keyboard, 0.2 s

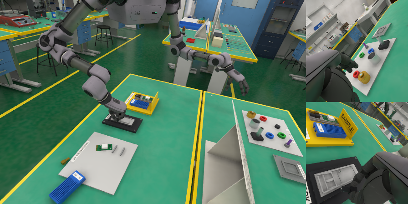R -113 585 693, 0 100 -1, 95 0 31, 0, tips 14 35 124, 21 56 125, 5 45 63, -12 43 55, -28 40 51. L 584 513 971, 22 97 -13, -63 24 74, 96, tips 15 12 123, 26 -105 124, 5 -106 125, -16 -106 122, -40 -102 103. Base. Camera 641, 6 56 83, 99 -11 0

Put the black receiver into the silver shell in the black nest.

R> a8 w18 q16
